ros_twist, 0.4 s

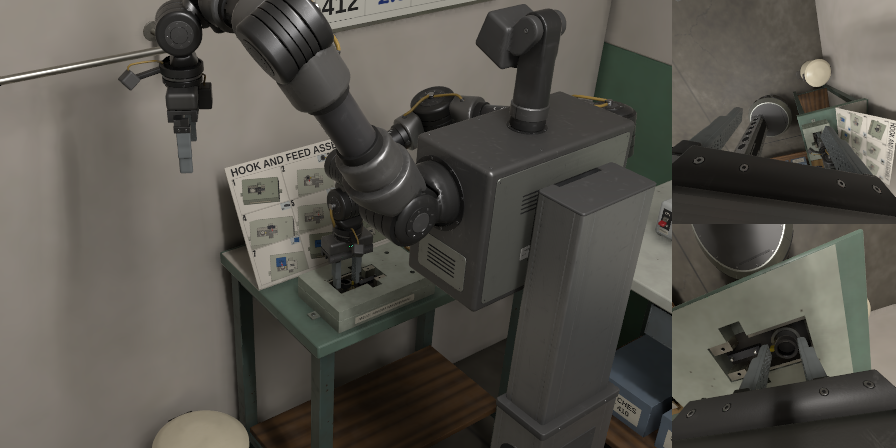R 451 75 57, 0 0 -100, 13 99 0, 38. L 344 495 548, 0 0 -100, 86 -51 0, 110. Base. Camera -824 1043 1169, 69 -51 -52, -58 -81 2

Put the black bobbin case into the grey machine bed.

right_twist: {linear: {x: -0.001, y: -0.001, z: -0.012}, angular: {x: 0.00, y: 0.00, z: 0.00}}
right_gripper: {position: 0.035}
left_twist: {linear: {x: 0.000, y: 0.000, z: 0.000}, angular: {x: 0.00, y: 0.00, z: 0.00}}
left_gripper: {position: 0.110}
cmd_vel: {linear: {x: 0.000, y: 0.000}, angular: {z: 0.000}}
